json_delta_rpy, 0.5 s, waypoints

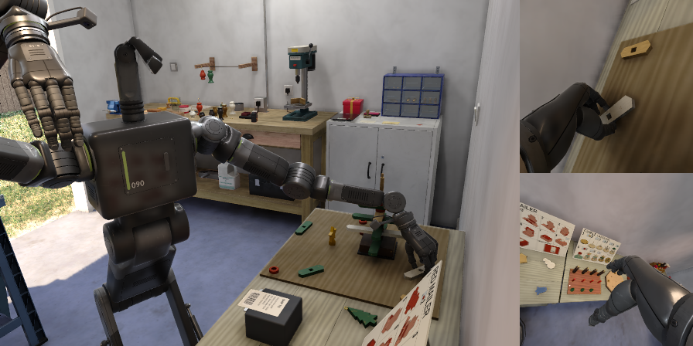R 440 -261 602, 0 0 -100, 100 0 0, 96, tips 15 -12 123, 21 106 124, 4 106 125, -13 107 122, -28 104 102. L 524 646 25, 3 20 -98, -99 15 0, 15, tips 15 -25 125, 15 -66 126, 6 -43 74, -10 -40 66, -22 -39 59. Base. Camera 1117 -381 739, -77 55 -33, 60 80 -4

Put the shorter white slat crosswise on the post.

{"right": {"position": {"x": -0.2, "y": -0.1, "z": 0.1}, "rotation": {"roll": 0.0, "pitch": -0.1, "yaw": -0.1}}, "left": {"position": {"x": 0.3, "y": 0.1, "z": -0.5}, "grip": 0.00, "thumb": {"thumb_x": 1.8, "thumb_y": -19.4, "thumb_z": -5.6}, "index": {"index_x": 2.7, "index_y": 20.4, "index_z": -6.5}, "middle": {"middle_x": 0.0, "middle_y": 0.0, "middle_z": -3.0}, "ring": {"ring_x": 0.0, "ring_y": 0.0, "ring_z": -3.0}, "little": {"little_x": 1.0, "little_y": -1.0, "little_z": -2.0}}, "base": {"forward": 0.2, "left": -0.3, "turn_left": 0.0}}
